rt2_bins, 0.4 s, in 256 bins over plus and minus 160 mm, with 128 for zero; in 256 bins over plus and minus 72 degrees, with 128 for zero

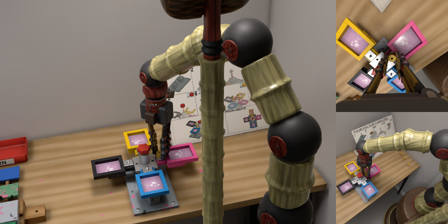R 457 273 107, 0 0 -100, -56 -83 0, 23. Camera -799 341 1059, 84 -7 -54, -11 -99 -5

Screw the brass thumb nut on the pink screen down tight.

0 128 128 128 128 128 86 223
